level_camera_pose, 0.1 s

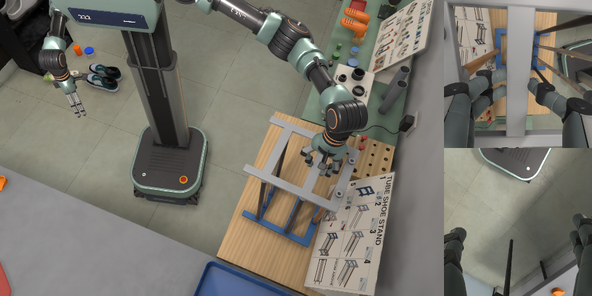R -600 1149 850, 0 100 0, 37 0 -93, 126, tips 0 -75 146, 12 74 147, -12 74 147. L 269 881 418, -5 100 -6, -88 -1 47, 21, tips 0 19 144, 12 -19 146, -12 -19 146. Base. Camera 1334, 0 88 48, 100 0 0
R350787462500600500537500407126t500500500i500500500m500500500 L567720354495600494412499547021t500500500i500500500m500500500 B500500500

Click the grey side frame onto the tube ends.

R349788463500600500537500407126 L563718352495600495419498559006t500467482i500527489m500527488
